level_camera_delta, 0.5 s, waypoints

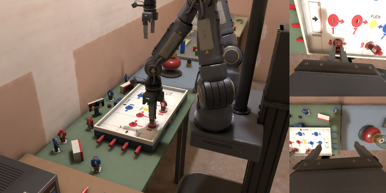R 25 422 1513, 0 100 0, 32 0 95, 110. L 35 645 1038, 0 100 0, 41 0 91, 13. Base. Camera 746, 0 47 88, 100 0 0

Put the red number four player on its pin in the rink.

R500500500500500500500 L500513500500499500487 B500500500
